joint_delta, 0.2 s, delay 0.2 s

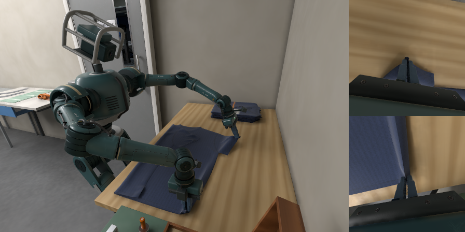R joints 90 36 -113 69 -82 66 -58, 565 -263 834, 3 1 -100, 100 -1 3, 6. L joints 90 25 -115 51 -83 49 21, 691 241 869, 39 -4 -92, -12 -99 -1, 4. Torso joints 385. Base. Camera 731 -698 1402, -37 84 -40, 92 38 -6

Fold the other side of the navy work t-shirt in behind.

R524528494562475489538501 L567554468622492509556502 B500500500
